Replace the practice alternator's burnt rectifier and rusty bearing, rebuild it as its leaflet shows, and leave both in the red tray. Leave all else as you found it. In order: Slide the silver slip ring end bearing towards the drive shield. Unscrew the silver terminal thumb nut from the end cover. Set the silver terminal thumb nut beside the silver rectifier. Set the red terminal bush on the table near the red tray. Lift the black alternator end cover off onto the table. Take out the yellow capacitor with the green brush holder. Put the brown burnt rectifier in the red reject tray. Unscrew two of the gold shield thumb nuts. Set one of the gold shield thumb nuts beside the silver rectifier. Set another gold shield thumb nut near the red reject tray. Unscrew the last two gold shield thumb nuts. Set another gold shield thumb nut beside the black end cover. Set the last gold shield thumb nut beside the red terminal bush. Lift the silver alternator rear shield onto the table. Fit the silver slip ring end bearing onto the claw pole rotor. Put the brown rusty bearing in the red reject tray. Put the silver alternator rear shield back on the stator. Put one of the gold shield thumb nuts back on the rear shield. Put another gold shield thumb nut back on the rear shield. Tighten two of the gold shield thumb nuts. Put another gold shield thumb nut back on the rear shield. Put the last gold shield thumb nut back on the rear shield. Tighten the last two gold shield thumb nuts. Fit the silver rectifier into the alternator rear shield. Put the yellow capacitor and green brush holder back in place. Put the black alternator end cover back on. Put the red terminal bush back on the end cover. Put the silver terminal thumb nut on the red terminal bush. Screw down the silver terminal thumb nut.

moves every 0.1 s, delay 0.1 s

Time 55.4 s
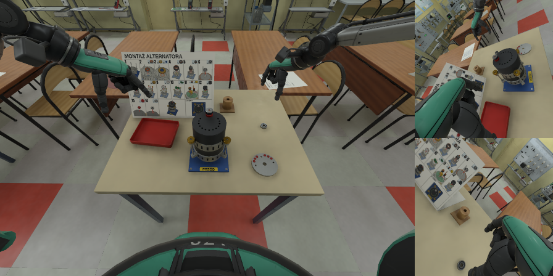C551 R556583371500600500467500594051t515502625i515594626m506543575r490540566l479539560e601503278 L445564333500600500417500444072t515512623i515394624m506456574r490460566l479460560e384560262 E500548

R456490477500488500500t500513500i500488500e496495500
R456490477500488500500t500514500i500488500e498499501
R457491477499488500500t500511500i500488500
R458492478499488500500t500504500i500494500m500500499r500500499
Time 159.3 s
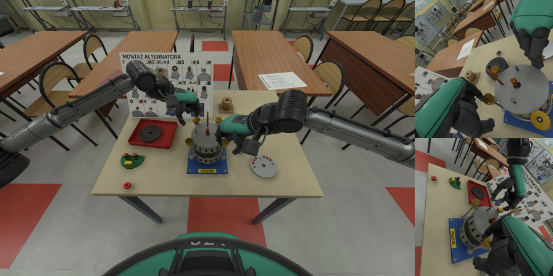C551 R516597315500600500424500565022t515522625i516573625m506544575r490540566l479539560e613559267 L482595347501600500423501437023t515478625i513423626m506457575r490460566l479461560e398560280 E500548

R497499493 L496500504i502512499m500499500
R484500495i499503501 L500500515i502509499
R487500516i499508502 L519500510i500502500
R499499537i499508501 L535500495i499495501
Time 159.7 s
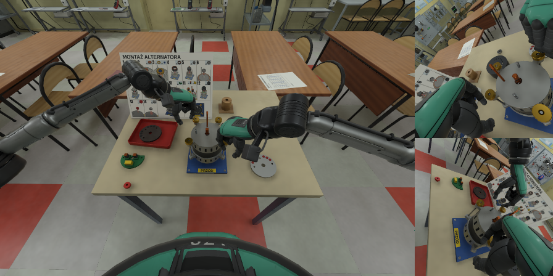C551 R514597313500600500424500565016t515522625i516563624m506544575r490540566l479539560e611560268 L480595350501600500423501437018t515478625i516435625m506457574r490460566l479461560e398560280 E500548

R514499525 L522499483i499494501
R522499501i499505501 L500499477i500496500
R513499490 L491498487
R498500491 L493499500
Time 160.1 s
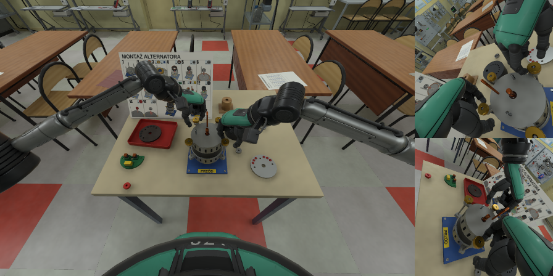C551 R518597321500600499424500565021t515522625i515573625m506544575r490540566l479539560e611559267 L488596344501600500423501437021t515478625i515428626m506456574r490460566l479461560e400561281 E500548

R491500494i501494499 L494500508i500504499e500496503
R491501493i502492499e498500504 L494500509i500505499
R493500491i502490499 L491500507i499506499
R495500488i502489499 L490499504i500508499
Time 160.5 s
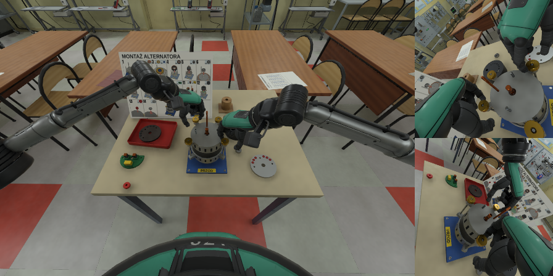C551 R517597319500600500424500565024t515522625i514578626m506544575r490540566l479539560e612558268 L486595346501600500422501437023t515478625i515424626m506456574r490460566l479461560e399560281 E500548

R498500487i502488498 L489500502i500509499
R502500487i502486498 L489500499i500511499
R506500490i501486498 L491500494i501512499
R508500493i500487498 L493500493i502513498
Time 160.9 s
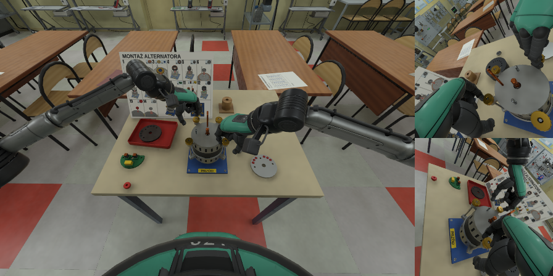C551 R516597315500600500424500565023t515522625i516575626m506544575r490540566l479539560e613558267 L483595347501600500423501437024t515478625i514423626m506456574r490460566l479461560e398559280 E500548

R497500493 L495500504i502512498
R485499495 L500500515
R487499516i499504501 L519499510i500501500
R499500537i499507502 L535499495i499494501
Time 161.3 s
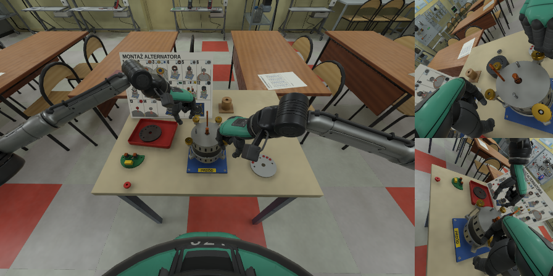C551 R514597313500600500424500565016t515522625i516563624m506544575r490540566l479539560e612559268 L480595350501600500423501437017t515478625i516436624m506456574r490460566l479461560e397559280 E500548

R514500525i499507501 L522500483i499493502
R522499500i499505501 L500500477i500495501
R513499490i499504500 L491498487i500498501
R498500492i500501500 L494499500
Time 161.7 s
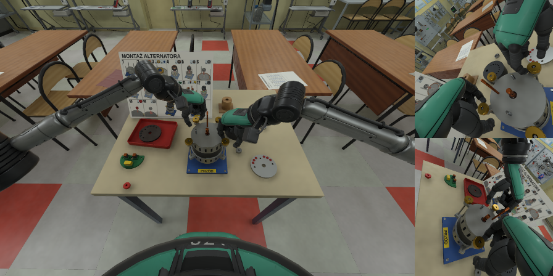C551 R518597321500600499424500565021t515522625i515572626m506544575r490540566l479539560e612558267 L488595344501600500423501437022t515478625i515427626m506456574r490460566l479461560e400560281 E500548

R492501494i501495499 L495500507i500505499
R492500493i502493499 L494500509
R493500491i502491499 L491500508i499506499
R494500488i502490499 L490500505i499508499
